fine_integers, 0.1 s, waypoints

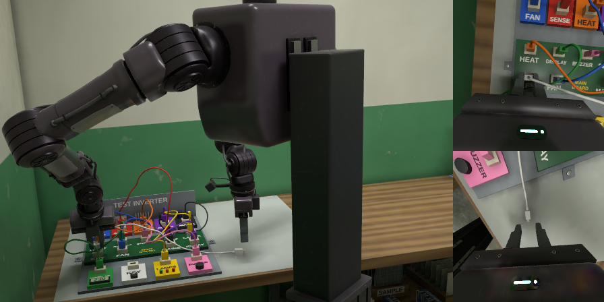R 237 -129 900, 0 0 -100, 67 -74 1, 30. L 537 150 894, 36 -25 -90, -58 -82 0, 17. Base. Camera -613 840 1442, 66 -71 -23, -74 -67 -5
23678,-12937,89951,29241,11322,41,2976,53677,15046,89360,28019,-8919,6399,1675,0,0,0

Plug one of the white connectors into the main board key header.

23656,-12824,85748,29236,11333,40,2976,53786,15069,89376,28029,-8973,6454,2775,16,-29,8
